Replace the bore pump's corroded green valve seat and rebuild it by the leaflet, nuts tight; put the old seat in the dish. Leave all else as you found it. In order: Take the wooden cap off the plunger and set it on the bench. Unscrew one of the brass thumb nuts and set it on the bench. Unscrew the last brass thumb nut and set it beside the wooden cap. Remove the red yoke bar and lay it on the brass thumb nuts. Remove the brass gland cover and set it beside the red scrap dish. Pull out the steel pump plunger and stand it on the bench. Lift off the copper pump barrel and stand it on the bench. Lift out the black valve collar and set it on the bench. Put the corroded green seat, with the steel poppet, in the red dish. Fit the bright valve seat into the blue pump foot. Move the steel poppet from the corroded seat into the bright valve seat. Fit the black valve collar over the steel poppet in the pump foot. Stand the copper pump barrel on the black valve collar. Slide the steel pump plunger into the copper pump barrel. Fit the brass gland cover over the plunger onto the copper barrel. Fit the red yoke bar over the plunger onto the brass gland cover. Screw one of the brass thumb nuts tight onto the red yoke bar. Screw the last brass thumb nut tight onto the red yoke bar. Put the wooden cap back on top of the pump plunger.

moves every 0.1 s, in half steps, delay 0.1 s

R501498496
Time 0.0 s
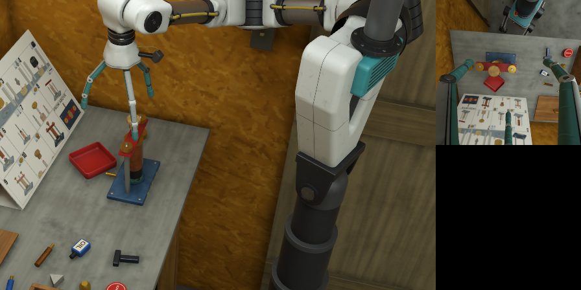C541 R463746554500600500438500421175t500404700i583548700m417548700e539697600

R500498498
R502498498 B500501500
R502498500 B500502500
R504498503 B500503500
R504498503 B499503500
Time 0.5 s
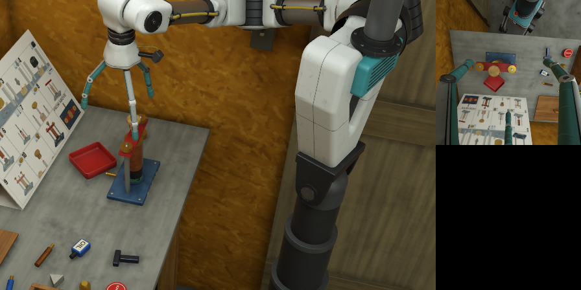C541 R463745554500600500438500421175t500404700i583548700m417548700e538697600

R505498505 B499504499
R507498507 B499505499
R507498509 B499506500
R507498509 B499507500
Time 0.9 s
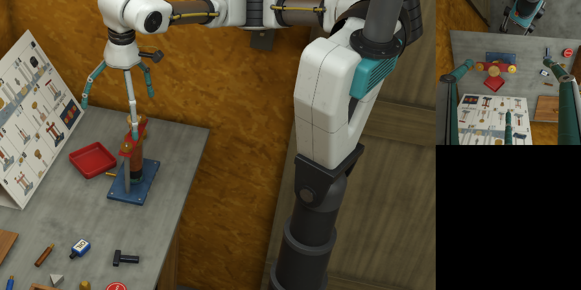C541 R463746554500600500438500422175t500404700i583548700m417548700e539697599

R508498511 B499507499
R510498514 B499508499
R512498516 B499509499
R513498518 B499510499
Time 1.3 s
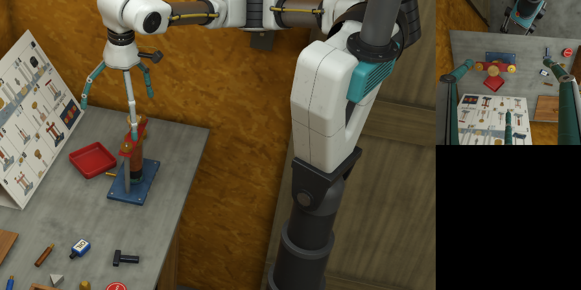C541 R463746554500600500438500422175t500404700i583548700m417548700e539697598

R513498518 B499510499
R515498521 B499511500
R515498522 B498512500
R515498522 B498512499
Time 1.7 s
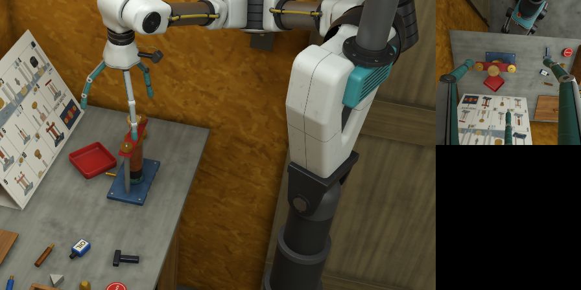C541 R462746554500600500438500422175t500404700i583548700m417548700e540697597

R517498523500498500500 B498513498
R518498525 B498513499
R518498527 B498514499
R518498527 B498514499
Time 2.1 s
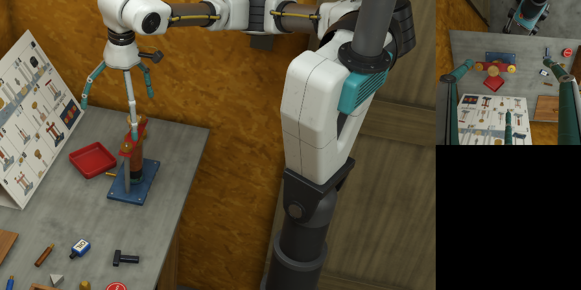C541 R463745554500600500438499421175t500404700i583548700m417548700e541697595

R518498529 B498515499
R518498529 B498515499
R519498531 B498516498
R521498532 B498516498
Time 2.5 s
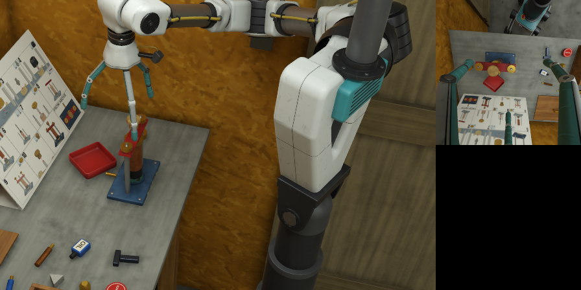C541 R462745554500600499438499422175t500404700i583548700m417548700e542697592

R521498534 B498516499
R521498534 B498517499
R521498534 B498517499
R521498534 B498517499
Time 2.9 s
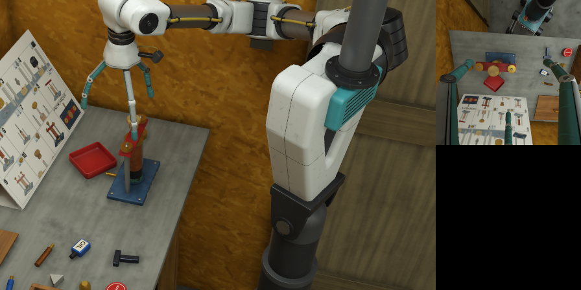C541 R463746554500600499437499422175t500404700i583548700m417548700e544697589

R521498534502498500500 B498517499
R523498536 B497517498
R523498534 B497517498
R523498534 B498518499
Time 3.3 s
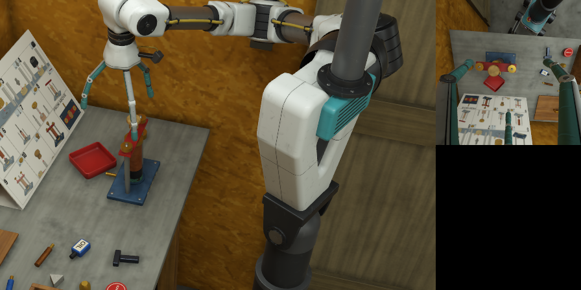C541 R463746554499600500438500422175t500404700i583548700m417548700e546697586

R523498534 B498518499
R521498536 B498517499
R523498534 B498517498
R523498536 B498517498
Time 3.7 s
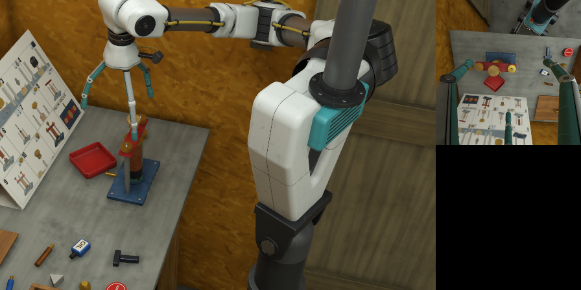C541 R463746554499600500438500422175t500404700i583548700m417548700e547696582

R523498534 B497517499
R521498534500498500500 B497517499
R521496532 B498516499
R519498531 B498516499
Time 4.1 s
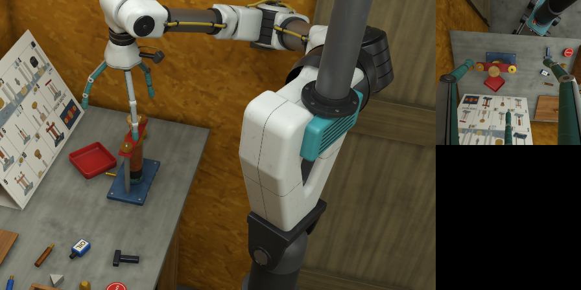C541 R463746554499600500438500422175t500404700i583548700m417548700e549695578

R519498533 B498516499
R521498532 B498516498
R520496529 B498515498
R520498529 B498514499
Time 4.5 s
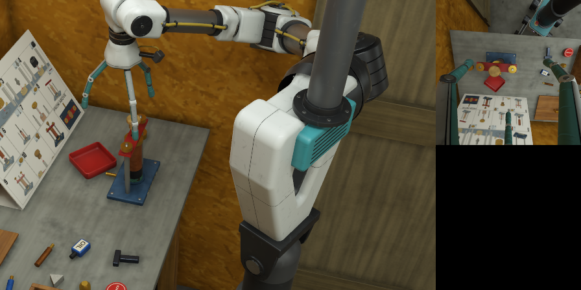C541 R463746555499600500438500422175t500404700i583548700m417548700e551694573

R520498529 B498514499
R518498529 B498514499
R516498527 B498513499
R517498523 B498512499
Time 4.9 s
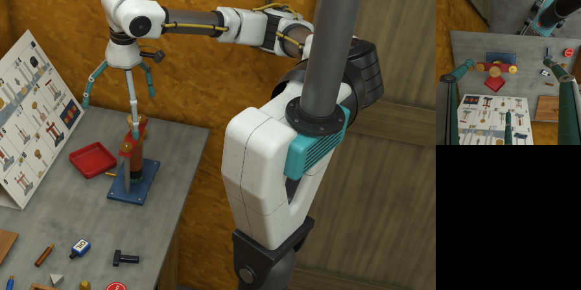C541 R463746555499600500437500422175t500404700i583548700m417548700e552694570

R517498523 B498512499
R517498523 B499512499
R513496520 B499511499
R511498518500498498500 B499510499
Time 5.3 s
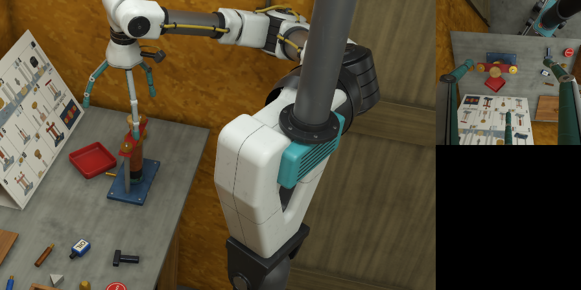C541 R463746555499600500437500422175t500404700i583548700m417548700e553693566

R511498518 B498509500
R512496516 B499508500
R512496516 B499507499
R510498514 B499507499
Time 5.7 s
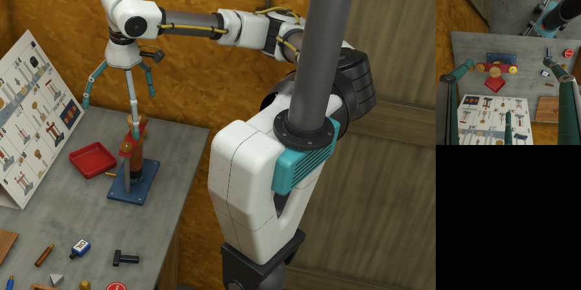C541 R464746555500600500438500422175t500404700i583548700m417548700e553692564

R508498511 B499507500
R507498507 B499506500
R505496507 B499504499
R505496505 B500503499
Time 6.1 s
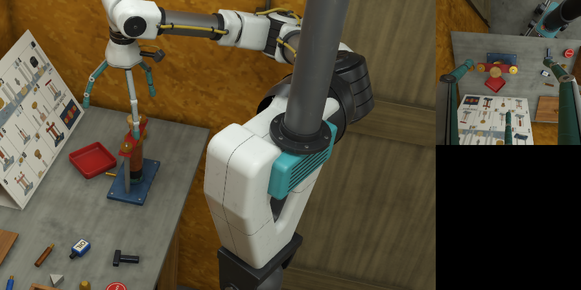C541 R464746555500600500438500422175t500404700i583548700m417548700e553692562

R507498505 B500503500
hold
R502498500 B500501500
hold
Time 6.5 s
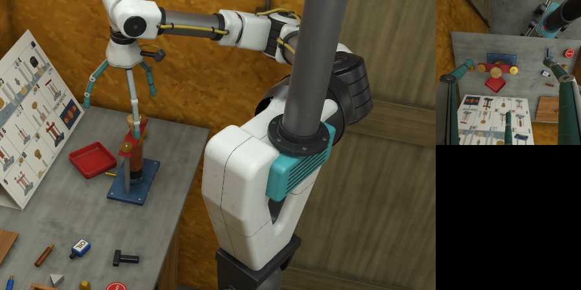C541 R464746556500600500438500422175t500404700i583548700m417548700e553692561

hold
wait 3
R501496496
Re502506502
Re499514504
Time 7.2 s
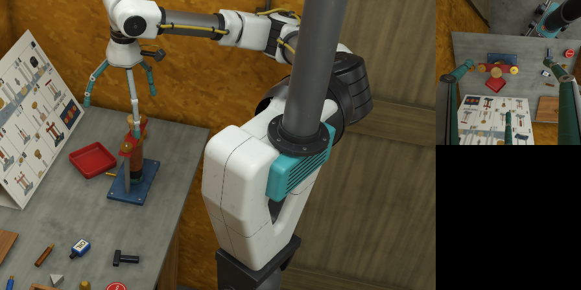C541 R464746556500600500438500422175t500404700i583548700m417548700e553692561

Re497520506
Re497524506
Re495526505
Re493528505
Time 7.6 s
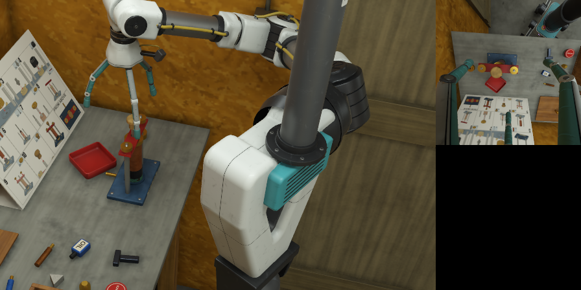C541 R464746556500600500437500422175t500404700i583548700m417548700e553696562

Re493530505
Re493530505
Re493528505
Re493526505
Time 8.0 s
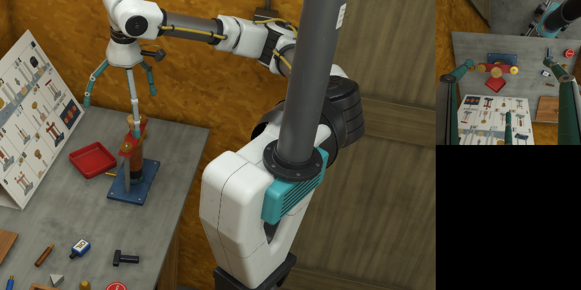C541 R464746556500600500438500422175t500404700i583548700m417548700e551700563

hold
R498498498e497516504
hold
R501500496
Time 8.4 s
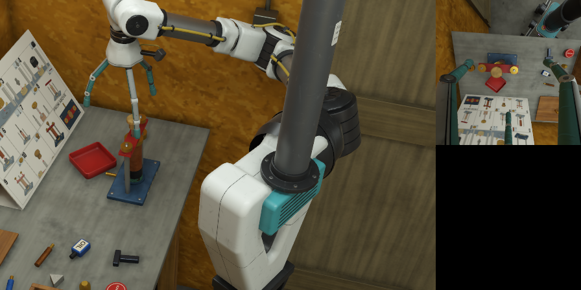C541 R464746556500600500437500422175t500404700i583548700m417548700e550703564

hold
hold
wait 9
R502488500500516500500t500501500i499500500m501500500e511478506
R503478507500536500500t500507500i494497500m506497500e518450513
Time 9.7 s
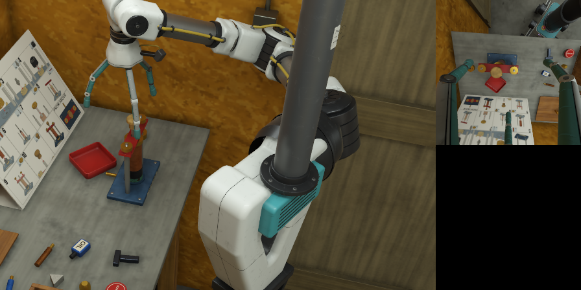C541 R464746556500600500437500422175t500404700i583548700m417548700e550703564

R506474515500562500500t500512500i490494500m510494500e528422518
R509478520500584500500t500511500i490494500m510494500e534414517
R511486524500598502500t500511500i491494500m509494500e535436511
R512492524500604502500t500511500i491495500m509494500e527464506
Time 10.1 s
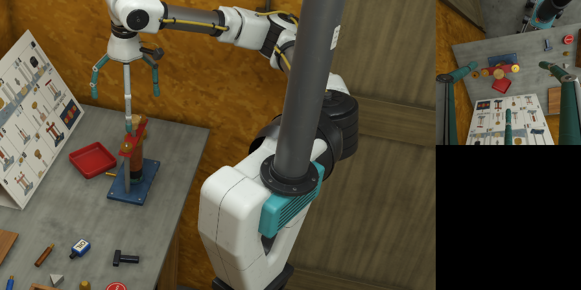C541 R465742559500600500414500449152t500417700i571541700m429541700e554690566

R512500524500606500500t500511500i491495500m509495500e524486504
R511508524500604500500t500511500i491495500m510495500
R509518520500584500500t500511500i491494500m510495500
R506528513500560500500t500511500i490494500m510495500
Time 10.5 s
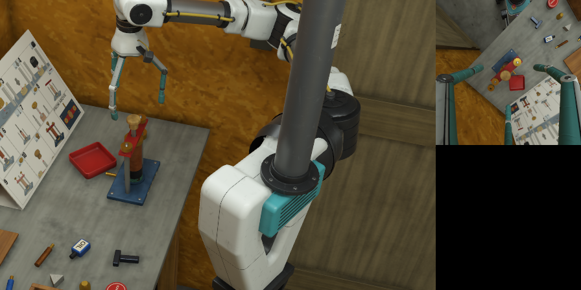C541 R467743564500600500401500511120t500435700i558533700m443533700e557689567

R505534505500534500500t500511500i490495500m510494500
R502532500t500511500i490495500m510494500
R500520498t500511500i490494500m510494500
Rt500512500i490494500m510494500
